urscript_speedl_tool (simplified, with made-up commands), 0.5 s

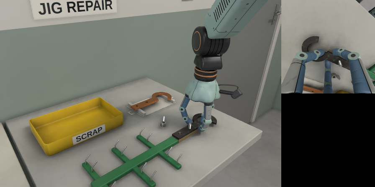R 176 385 573, -1 100 0, -77 0 -64, 28, tips 0 -21 146, 19 11 146, -20 11 146. Base. Camera 1225, 0 45 89, 100 0 0

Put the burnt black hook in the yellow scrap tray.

speedl(in_tool([0.000, 0.000, -0.010, 0.00, 0.00, 0.00]), a=5)
rq_move(239)
set_thumb([0.000, 0.003, -0.002])
set_index([-0.006, -0.002, -0.005])
set_middle([0.006, -0.002, -0.004])
set_base([0.000, 0.000, 0.000])
